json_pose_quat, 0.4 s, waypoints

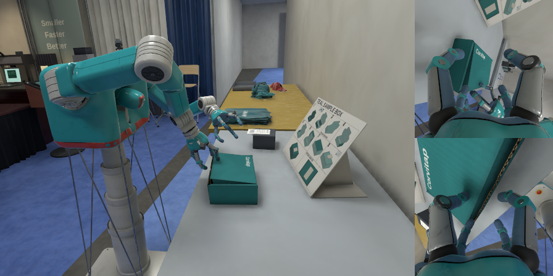R 436 -73 890, 40 19 -90, -89 33 -32, 66, tips 0 -41 123, 40 0 123, 0 38 123, -36 0 123. L 519 67 959, 57 -69 -44, 74 21 63, 92, tips 0 52 123, 51 0 124, 0 -53 123, -52 0 123. Base. Camera 583 -1006 1319, -15 93 -34, 99 14 -5
{"right": {"position": [0.436, -0.073, 0.890], "rotation": [0.223, -0.576, 0.785, -0.040], "gripper": 0.066, "thumb": [0.000, -0.041, 0.123], "index": [0.040, 0.000, 0.123], "middle": [0.000, 0.038, 0.123], "ring": [-0.036, 0.000, 0.123]}, "left": {"position": [0.519, 0.067, 0.959], "rotation": [0.529, 0.626, 0.572, -0.025], "gripper": 0.092, "thumb": [0.000, 0.052, 0.123], "index": [0.051, 0.000, 0.124], "middle": [0.000, -0.053, 0.123], "ring": [-0.052, 0.000, 0.123]}, "base": [0.000, 0.000, 0.000]}

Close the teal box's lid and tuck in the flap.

{"right": {"position": [0.436, -0.074, 0.872], "rotation": [0.218, -0.574, 0.789, -0.040], "gripper": 0.061, "thumb": [0.000, -0.035, 0.122], "index": [0.039, 0.000, 0.124], "middle": [0.000, 0.039, 0.123], "ring": [-0.039, 0.000, 0.123]}, "left": {"position": [0.519, 0.066, 0.959], "rotation": [0.523, 0.626, 0.578, -0.026], "gripper": 0.091, "middle": [0.000, -0.052, 0.124]}}
